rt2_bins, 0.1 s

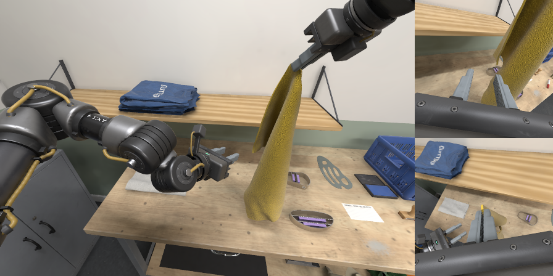R 569 -161 752, 64 32 -69, 45 -90 0, 3. L 534 -16 505, 76 -56 -32, -58 -81 3, 38. Base. Head 6 34. Camera 138 9 832, 82 8 -57, 10 -100 0

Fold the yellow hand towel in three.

0 128 128 128 128 128 128 253 131 118 128 125 121 125 166 128 128 128 128 128
